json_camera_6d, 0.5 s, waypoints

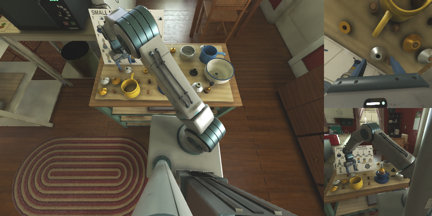R -245 -287 768, 1 36 93, -76 61 -23, 69. Base. Head 3 69. Camera 678, 0 -36 -93
{"arm": {"position": [-0.245, -0.287, 0.768], "rotation": [0.653, 0.705, -0.275, -0.757, 0.613, -0.228], "gripper": 0.069}, "base": [0.000, 0.000, 0.000], "head": [0.053, 1.201]}

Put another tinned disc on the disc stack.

{"arm": {"position": [-0.243, -0.270, 0.803], "rotation": [0.653, 0.706, -0.273, -0.757, 0.612, -0.228], "gripper": 0.069}, "base": [0.000, 0.000, 0.000], "head": [0.053, 1.201]}
